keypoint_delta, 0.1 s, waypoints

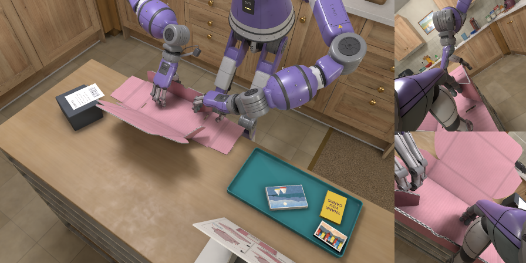R -99 840 835, 8 99 13, -56 15 -81, 83, tips 15 -2 124, 21 96 125, 4 94 126, -12 96 122. L 41 823 730, -26 95 17, 80 31 -51, 62, tips 15 -8 124, 21 -85 125, 4 -85 125, -13 -86 122. Base. Camera 864, 0 79 62, 100 0 0

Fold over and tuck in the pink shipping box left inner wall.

R498514501510492513507505507t500499500i500499500m500507501r500500500 L495501520504501497497498502t500502500i500498500m500499500r500499500 B500500500
